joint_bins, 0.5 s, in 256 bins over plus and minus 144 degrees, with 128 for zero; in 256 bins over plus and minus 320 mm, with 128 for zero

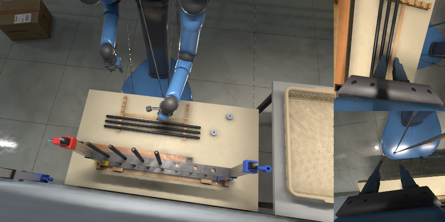R joints -5 -47 134 0 -91 0, 140 -209 716, -7 0 -100, -8 100 0, 54. L joints -9 -2 109 16 -104 104, 413 101 744, 0 -28 -96, -100 0 0, 22. Torso joints 601. Base. Camera 820 217 2010, -33 -6 -94, -13 99 -2

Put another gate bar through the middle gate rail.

128 128 127 128 129 128 146 128 128 127 128 129 128 60 110 128 128 128
